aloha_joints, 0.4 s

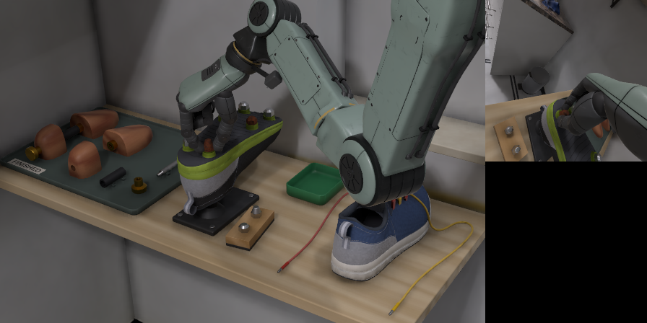R joints 32 14 102 31 -93 -63, 576 -187 974, 9 -12 -99, 81 59 0, 4, tips 21 40 148, 22 71 150, 8 54 76, -13 52 67. Torso joints 754. Camera -183 850 1647, 48 -73 -49, -85 -53 -4
[0.567, 0.253, 1.784, 0.542, -1.630, -1.100, 0.03, 0.021, 0.040, 0.148, 0.022, 0.071, 0.150, 0.008, 0.054, 0.076, -0.013, 0.052, 0.067, 0.754]

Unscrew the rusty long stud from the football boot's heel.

[0.598, 0.413, 1.540, 0.706, -1.890, -1.638, 0.00, 0.021, 0.059, 0.142, 0.024, 0.054, 0.143, 0.008, 0.054, 0.077, -0.013, 0.052, 0.067, 0.754]
